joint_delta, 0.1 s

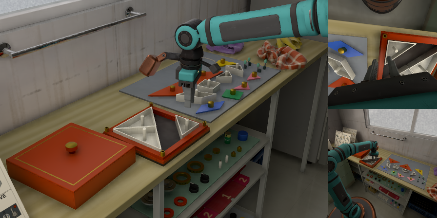R joints -4 -3 110 0 73 -13, 611 41 898, 0 0 -100, -29 96 0, 28. Base. Camera -25 1103 1507, 51 -73 -46, -82 -57 1

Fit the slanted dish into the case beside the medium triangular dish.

R566524474500503449500 B500500500
